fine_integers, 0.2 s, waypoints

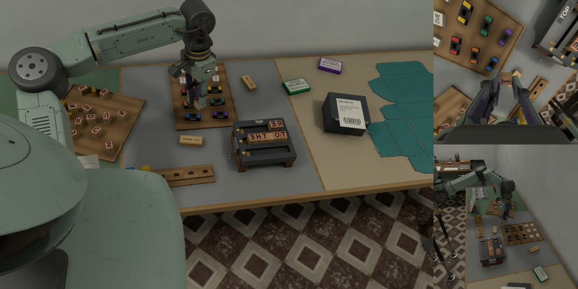R 676 -266 130, -8 -4 -100, -85 -52 9, 23. Base. Camera -33 -188 865, 59 -12 -80, -11 -99 7
67616,-26561,12981,26810,-14937,-755,2327,0,0,0

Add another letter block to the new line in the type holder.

65679,-32703,13000,25416,-16950,-926,1863,-3,0,0
